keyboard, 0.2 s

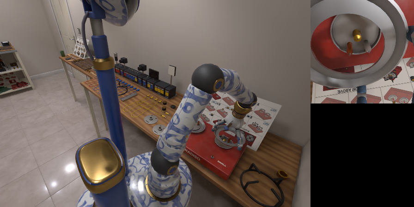R 411 600 604, -2 99 15, -19 -15 97, 142, tips 0 -106 130, 64 35 147, -64 36 147. Base. Camera 731, 1 56 83, 100 -1 0

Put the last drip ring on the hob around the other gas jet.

> a4 f4 w9 q1 x5
